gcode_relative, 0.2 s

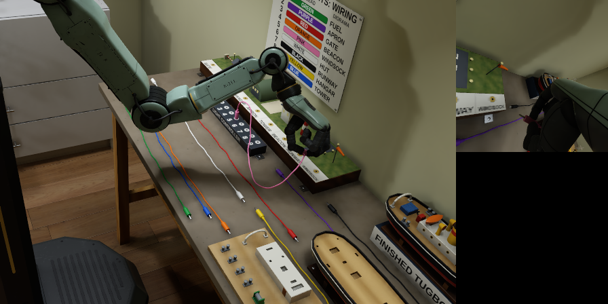R 621 -332 132, -21 -29 -93, 70 -72 6, 0, tips 21 43 127, 26 66 130, 8 54 76, -14 52 68. Base. Camera -91 -1141 916, 41 69 -60, 89 -44 10

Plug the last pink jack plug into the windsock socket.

G91 G1 X11.4 Y10.6 Z2.2 A-3.0 B2.4 C17.6 S0.0
